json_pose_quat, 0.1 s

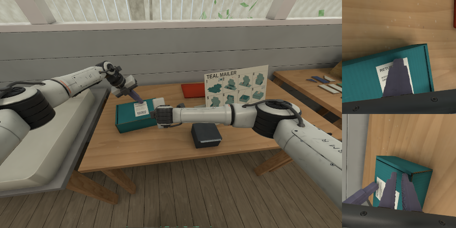R 609 78 898, 73 23 -64, -61 -19 -77, 12. L 699 185 896, 25 -39 -89, 20 -88 44, 0. Base. Head 0 46. Camera 149 -1 1349, 70 0 -72, 0 -100 0
{"right": {"position": [0.609, 0.078, 0.898], "rotation": [0.342, -0.728, 0.538, -0.250], "gripper": 0.012}, "left": {"position": [0.699, 0.185, 0.896], "rotation": [0.215, 0.963, 0.128, 0.101], "gripper": 0.000}, "base": [0.000, 0.000, 0.000], "head": [-0.001, 0.802]}

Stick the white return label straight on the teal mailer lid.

{"right": {"position": [0.611, 0.077, 0.884], "rotation": [0.342, -0.728, 0.539, -0.251]}, "left": {"position": [0.698, 0.186, 0.890], "rotation": [0.212, 0.964, 0.128, 0.100]}, "head": [-0.003, 0.802]}
